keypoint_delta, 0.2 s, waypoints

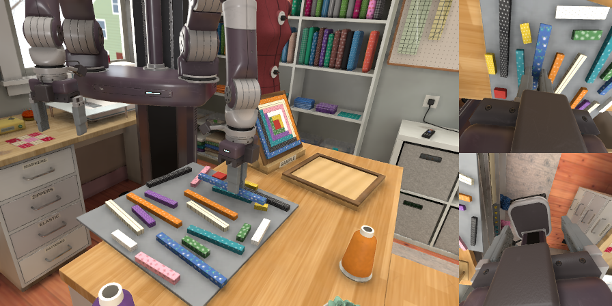R -412 269 704, 0 100 0, -99 0 15, 94. L 35 362 612, 0 100 0, -57 0 -82, 15. Base. Camera 1130, 2 41 91, 100 -5 0

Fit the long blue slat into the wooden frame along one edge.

R501500500499500499499500499 L533492510510501515493500490 B500500500
